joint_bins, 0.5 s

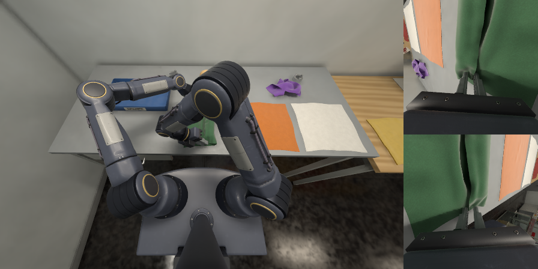R joints -55 59 -2 101 -31 77 77, 300 -11 873, 0 -67 -74, 0 -74 67, 13. L joints 21 66 50 85 -34 43 30, 536 -29 873, 0 -67 -74, 0 74 -67, 13. Torso joints 495. Base. Head 0 63. Camera 36 1 1489, 45 0 -89, 0 -100 0

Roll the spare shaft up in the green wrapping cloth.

126 123 129 124 131 137 125 30 130 121 131 129 132 134 128 30 128 128 128 128 128 128
